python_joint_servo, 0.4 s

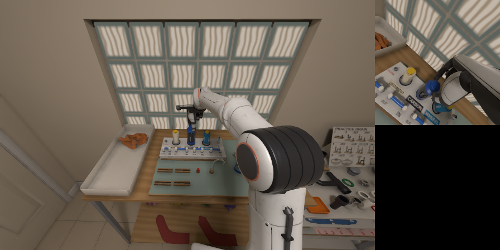R joints -22 20 85 -13 44 -9, 702 278 199, 0 1 -100, 94 34 0, 22, tips 16 36 177, 28 97 178, 9 63 99, -14 58 89, -31 57 79. Torso joints 494. Base. Camera 28 174 697, 80 16 -58, 19 -98 0
arm.servo_j([-0.382, 0.343, 1.480, -0.226, 0.776, -0.152])
arm.gripper.move(0.022)
arm.move_thumb(0.016, 0.036, 0.177)
arm.move_index(0.028, 0.097, 0.178)
arm.move_middle(0.009, 0.063, 0.099)
arm.move_ring(-0.014, 0.058, 0.089)
arm.move_little(-0.031, 0.057, 0.079)
torso.move(0.494)
base.move(0.000, 0.000, 0.000)

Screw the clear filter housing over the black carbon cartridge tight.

arm.servo_j([-0.381, 0.343, 1.479, -0.227, 0.777, -0.152])
arm.gripper.move(0.002)
arm.move_thumb(0.002, 0.052, 0.176)
arm.move_index(0.041, 0.082, 0.177)
arm.move_little(-0.030, 0.058, 0.079)
